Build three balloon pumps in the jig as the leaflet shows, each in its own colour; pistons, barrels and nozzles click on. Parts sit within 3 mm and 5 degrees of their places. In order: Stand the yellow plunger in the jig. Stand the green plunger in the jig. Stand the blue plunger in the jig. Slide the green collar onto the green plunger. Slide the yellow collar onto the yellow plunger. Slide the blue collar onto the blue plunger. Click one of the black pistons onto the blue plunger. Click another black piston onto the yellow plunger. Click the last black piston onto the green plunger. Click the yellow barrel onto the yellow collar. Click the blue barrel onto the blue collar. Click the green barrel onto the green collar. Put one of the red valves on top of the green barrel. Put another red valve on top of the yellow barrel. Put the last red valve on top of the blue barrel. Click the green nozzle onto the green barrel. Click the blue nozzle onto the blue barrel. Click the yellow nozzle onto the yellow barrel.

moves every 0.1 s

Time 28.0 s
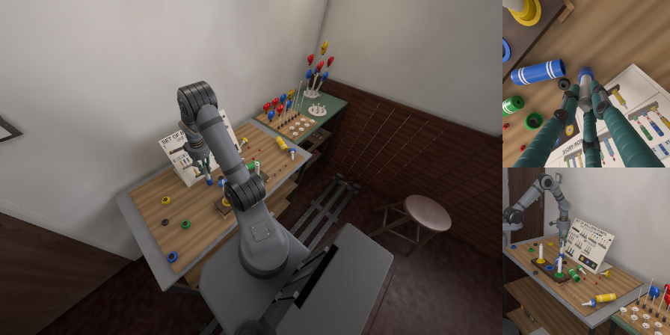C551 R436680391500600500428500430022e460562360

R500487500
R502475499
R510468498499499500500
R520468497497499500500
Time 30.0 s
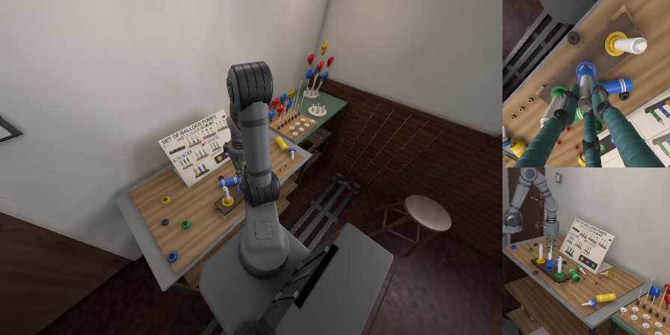C551 R486668376500600499428499430022e496545345

R500518501
R500517501
R500517500
R500516500500500500516
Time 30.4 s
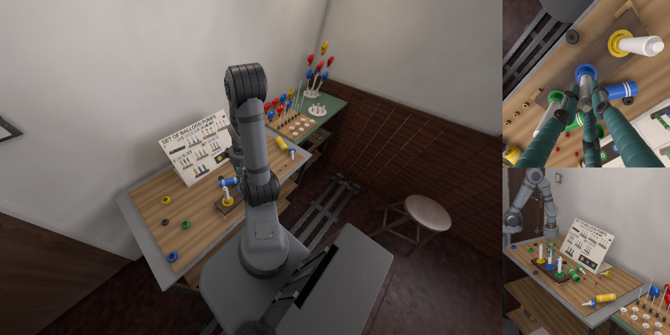C551 R486676376500600500428500430022e493548353

R500510500
hold
hold
hold
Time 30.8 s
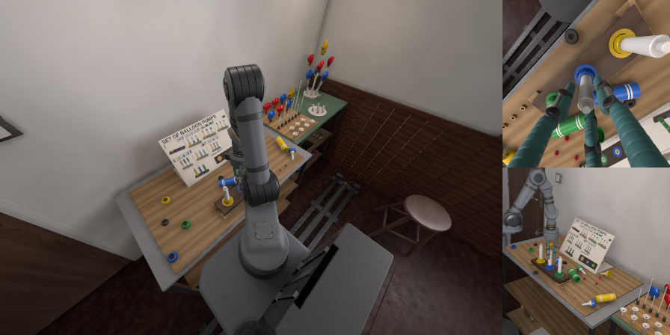C551 R486679376500600500428500430038e493550355

hold
hold
hold
R500486500
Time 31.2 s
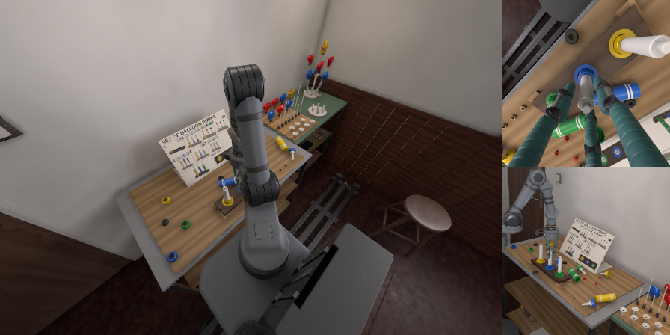C551 R486678376500600500428500430038e493550355

R500471500500500500522
R500461499
R500456499e518486462
R500452500
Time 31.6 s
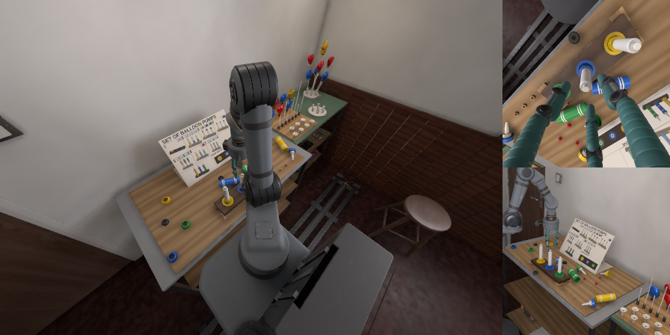C551 R486660376500600500428500430059e499543340

R501451500
R500459499
R499471499
R499485500
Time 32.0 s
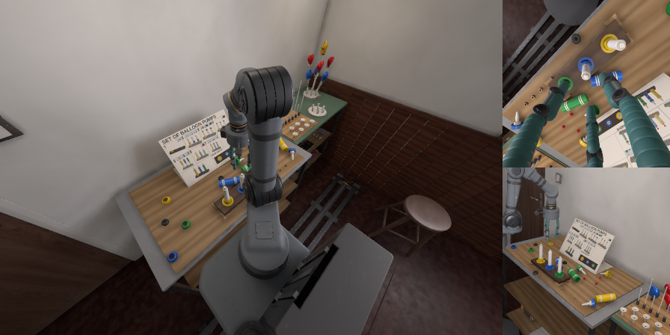C551 R486645376500600501428500430060e504541328

R500495501
hold
hold
hold
R496502500
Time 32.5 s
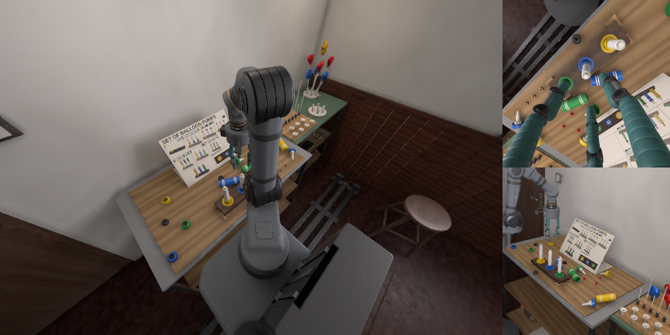C551 R486644376500600500428500430060e504541328

R485507501500499500500
R470514501500498500500
R454522499500497500500e475505521
R441529493500496500500e465507524
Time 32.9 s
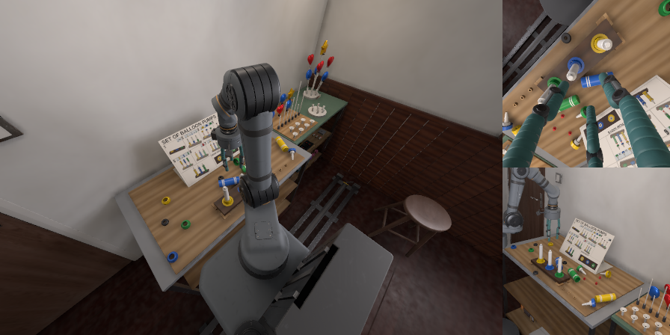C551 R474650376500600500430500428060e496542334

R431535483500495500500e452510521
R423540472501495500500e441514515
R421544459501495501500e434518505
R427546448501495501500e431521494
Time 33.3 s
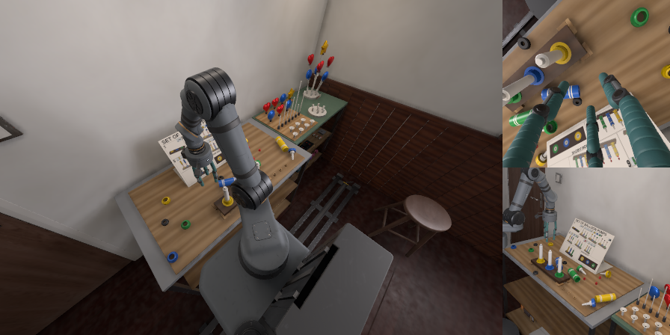C551 R442668365502600500436501423060e471548341

R438546441501496502500e433523484
R450543438500496502500e440524476
R462537441500496502500
R474530450500497502500
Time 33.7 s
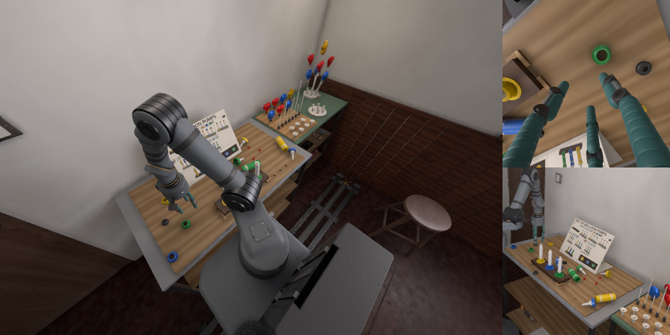C551 R419686340502600501440501420060e443559332

R485522462
R493513477499499502500
R497505491
hold
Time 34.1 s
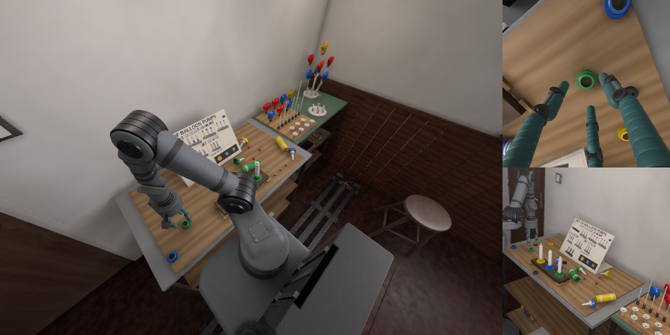C551 R415693328500600500442500419060e435563325

R500500500
R500500500500500500500
R500501500
R500510500
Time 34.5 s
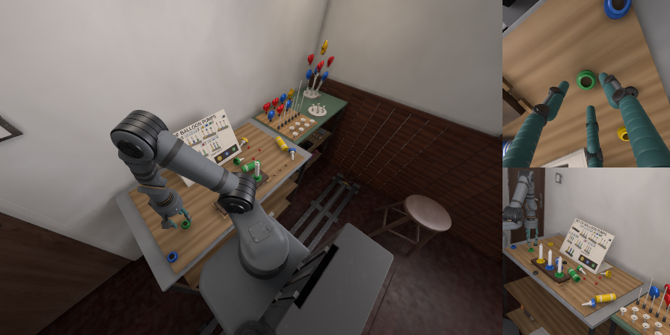C551 R415693328500600500442500419060e435563325

R500521500
R500526500
R500525500
R500520500e493519503
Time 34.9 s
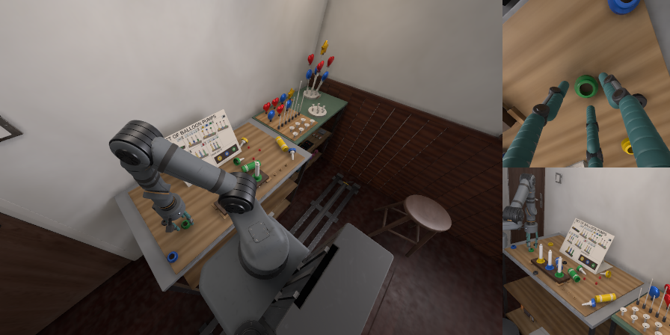C551 R415703328500600500442500419060e429571326

R500514500500500500500e497514502
R501508500e499507501
hold
hold
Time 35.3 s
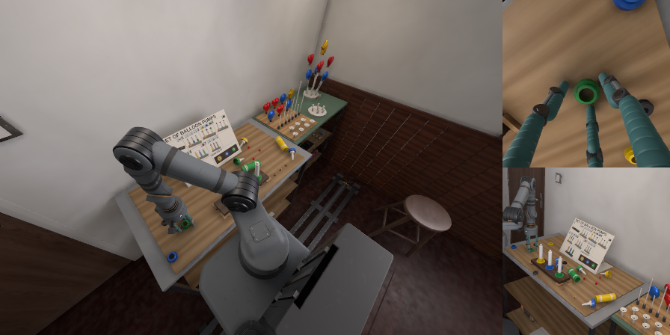C551 R415707328500600500442500419060e428575326

R500500500500500500460
R500500500500500500460
R500500500500500500460
R500500500500500500460
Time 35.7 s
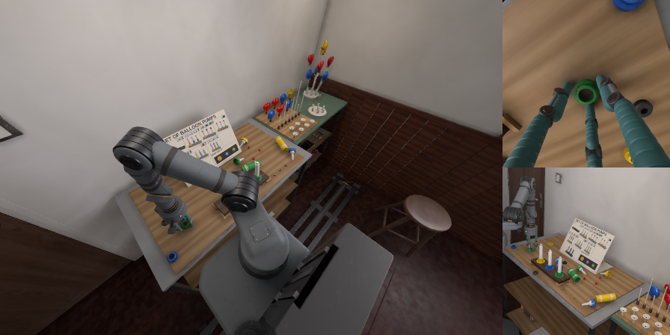C551 R415707328500600500442500419044e428575326

R500500500500500500460
R500500500500500500490
R500500500500500500490
R500500500500500500490
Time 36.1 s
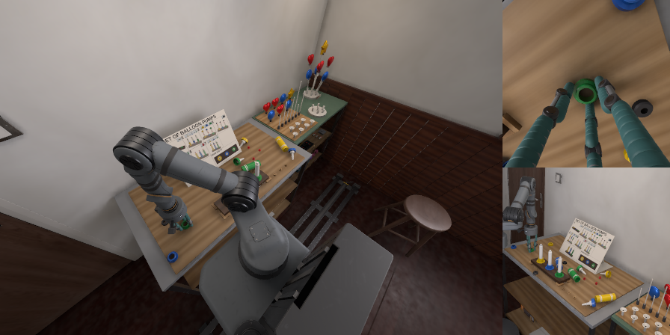C551 R415707328500600500442500419042e428575326

hold
hold
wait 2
R500487501
R502473503
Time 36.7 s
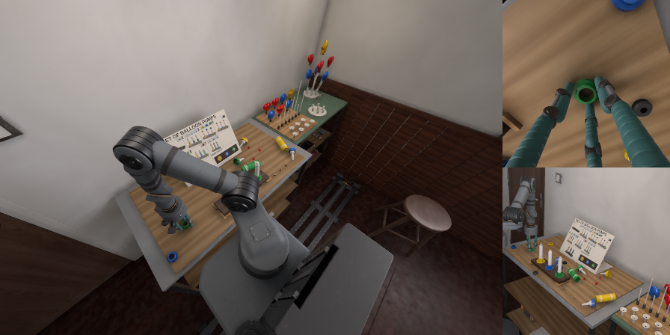C551 R415705328500600500442500419042e429573326

R510466511499500498500
R518466522498500497500
R525471532497500497500
R530477538497500497500
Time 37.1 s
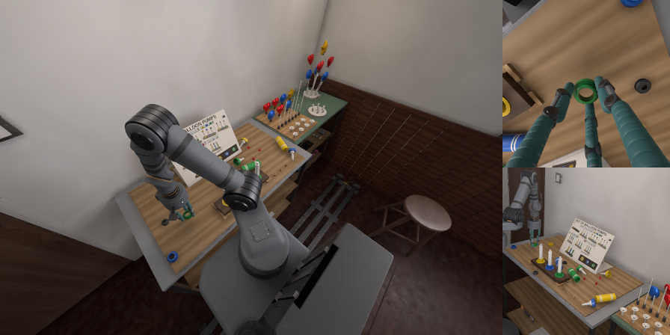C551 R422691337502600498442500419042e442562333

R533480540497499497500
R535481539
R536482538
R536482537500500499500
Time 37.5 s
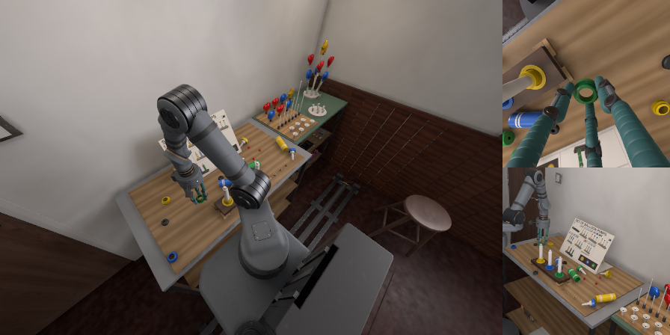C551 R437682354504600495443498418042e458556343

R537482537
R537483537501500500500
R538483535
R539483534502499500500
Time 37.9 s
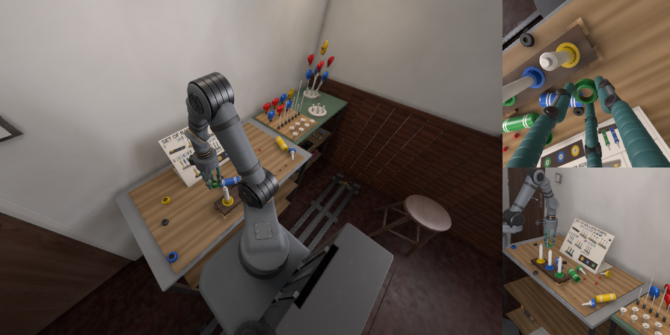C551 R453674370504600495443498418042e475552349

R540483533502499501500
R541483532502500501500
R543483530
R544483527502501500500
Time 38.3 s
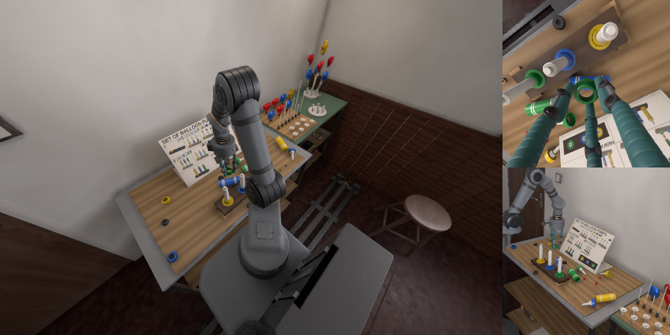C551 R471667384502600497443499418042e491549351

R546484523502501501500
R548486519
R550487516
R548489513501501500500
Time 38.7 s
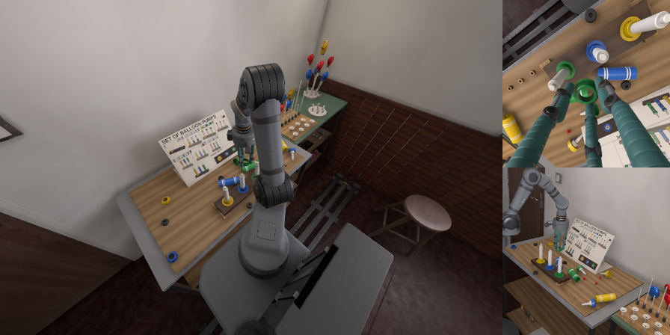C551 R493660392501600499443500418042e505547350

R540492510
R530494507500501500500
R516497504
hold
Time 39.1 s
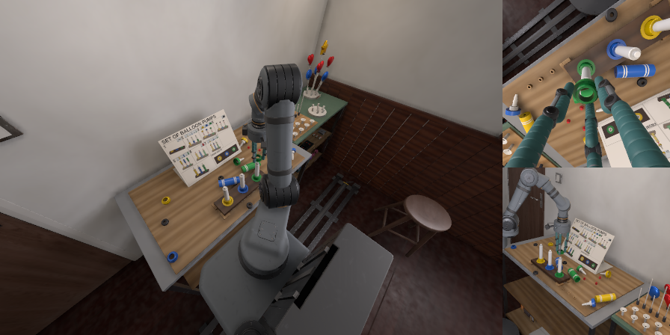C551 R506657396500600499442499419042e513547350

hold
hold
R499513499
R499525500
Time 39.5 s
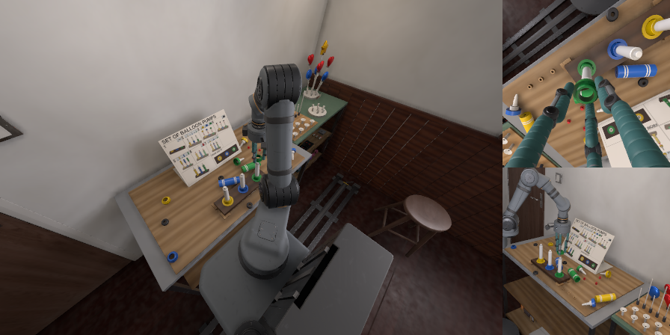C551 R506660396501600499442500419042e513548351

R499525500
R499519500
R500519499
R500522500
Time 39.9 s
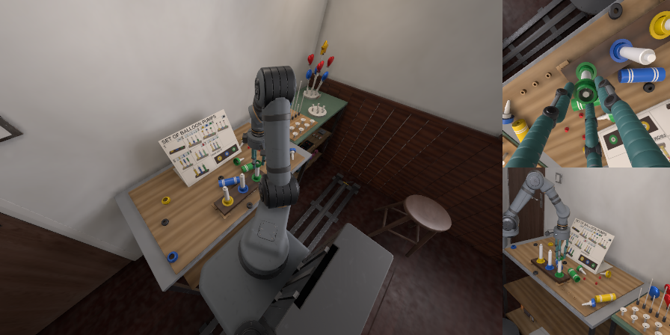C551 R506670395501600499442500419042e512551357

R500531501
R500538501
R500538501
R500533500
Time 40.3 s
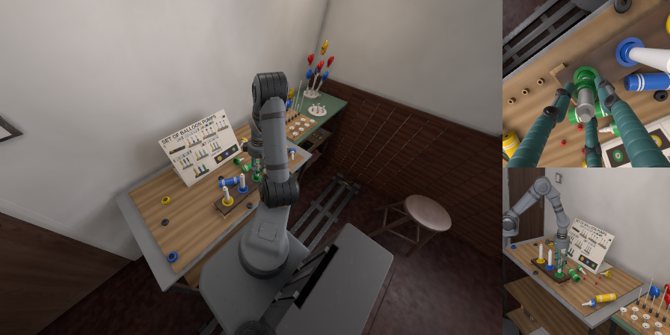C551 R506685395500600499442499419042e510559367

R500525500
R500517500501500501515
R500508500
R501502499
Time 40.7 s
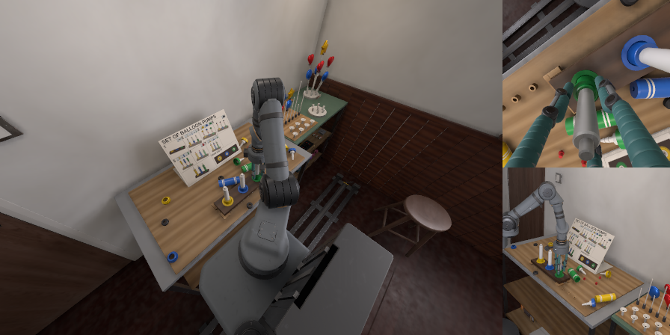C551 R506693395500600500442500419046e510564373

hold
R500500500
hold
hold
hold
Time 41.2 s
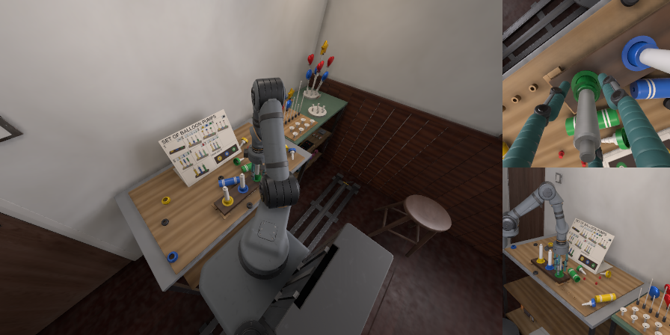C551 R506693395500600500442500419057e510564373

R500485500
R500469500
R500457499
R499450499500500499503
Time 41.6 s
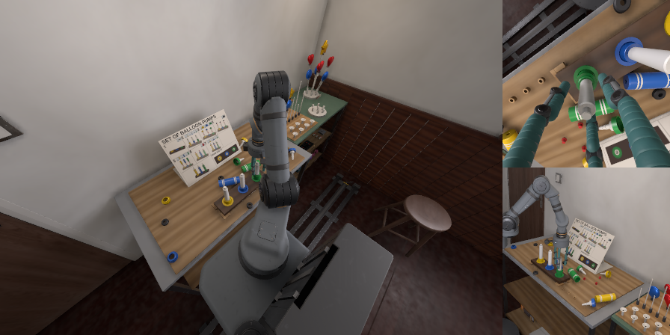C551 R506679395500600500442500419057e511557365

R497450499e506477465
R493456498
R482468494498500499500
R468480490
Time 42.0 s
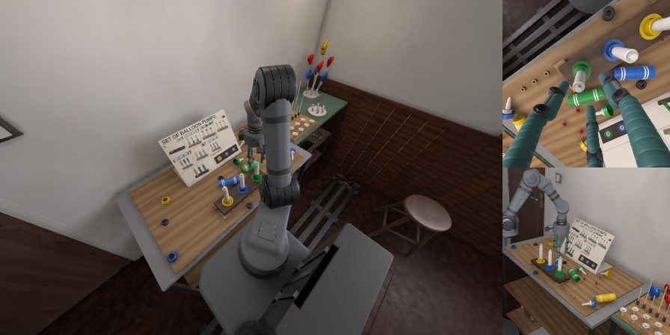C551 R500662394501600500442500419060e510548352

R455494488
R449503487499500499500
R449509487498500499500
R449512488
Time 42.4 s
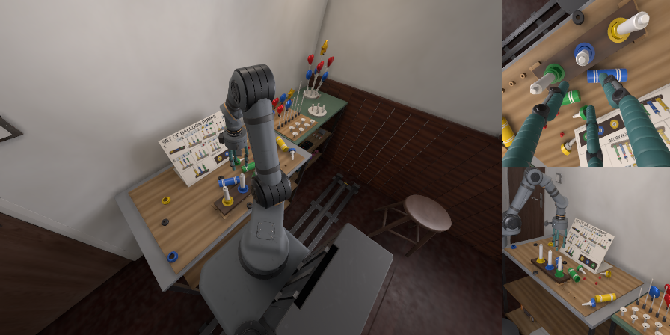C551 R479663388503600498442500419060e498548351

R448514488499500500500
R449514487499500500500
R449515487
R449515488
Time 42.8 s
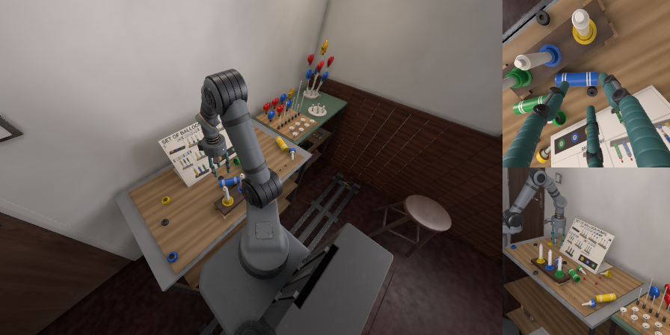C551 R456670383503600497442499419060e481552353

R450515487
R450514487
R450514487
R449515487
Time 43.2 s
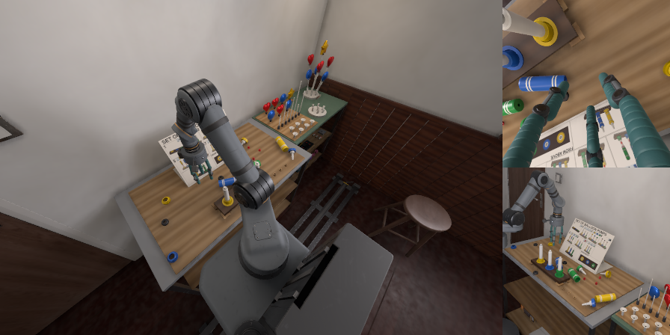C551 R434677377503600497442499419060e464558353

R449515486
R450515486
R450515486501499501500
R450515486
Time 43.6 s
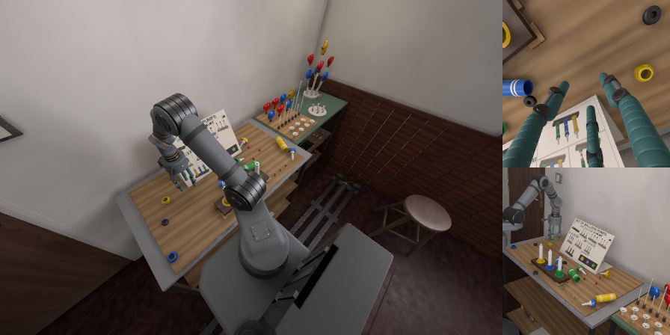C551 R412683371503600497442499418060e446566350

R450515486502500502500
R450515487
R450515487502500502500
R453515487
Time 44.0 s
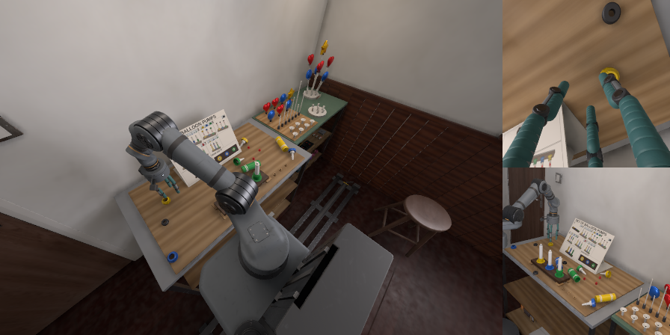C551 R390690365502600499442500419060e431577346

R461512488501500502500
R472508492501500502500
R486504497
R496501499501500501500
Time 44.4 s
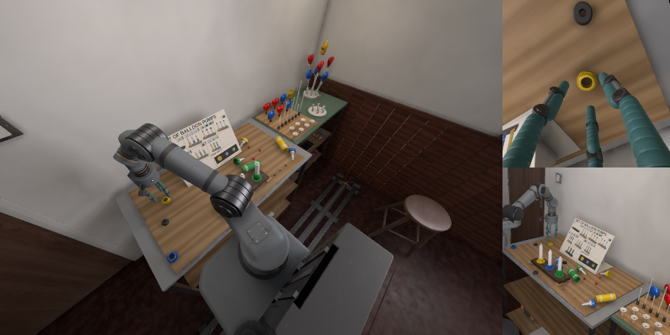C551 R380694362501600500442501419060e422584342

hold
hold
R500511501
R500522501
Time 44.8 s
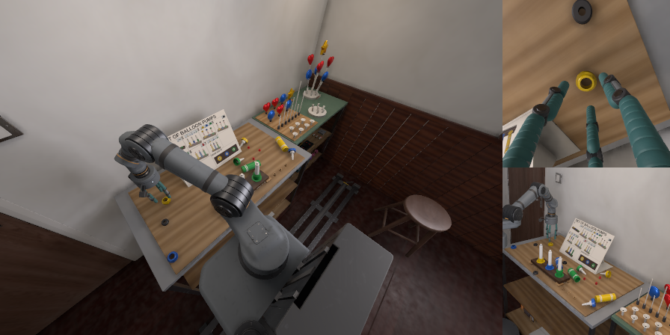C551 R380697362501600500442501419060e422585342

R500526501
R500524500
R500519500
R500514500
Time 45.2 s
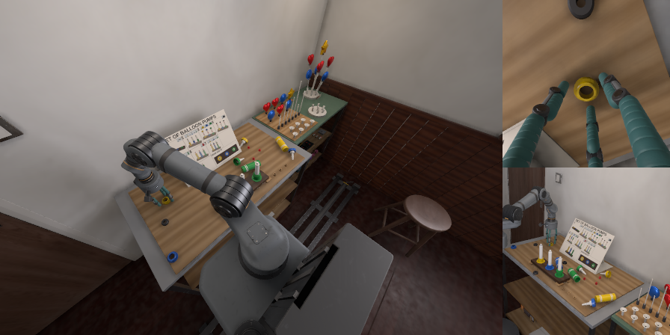C551 R380706362501600500442501419060e420592343

R500507500
hold
hold
hold
R500500500500500500460
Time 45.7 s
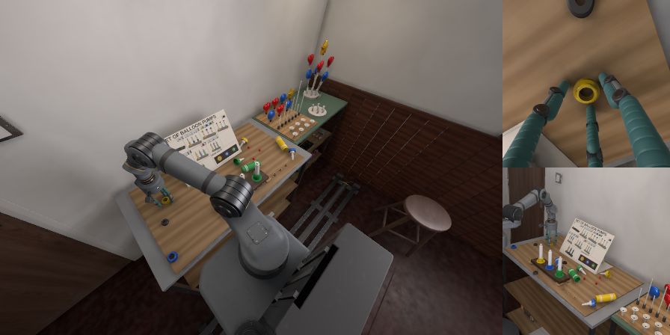C551 R380707362500600500442501419060e419593343

R500500500500500500460
R500500500500500500460
R500500500500500500460
R500500500500500500460
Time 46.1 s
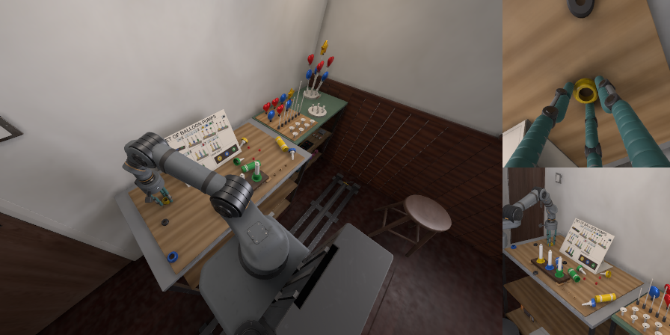C551 R380707362500600500442501419043e419593343

R500500500500500500490
R500500500500500500490
R500500500500500500490
hold
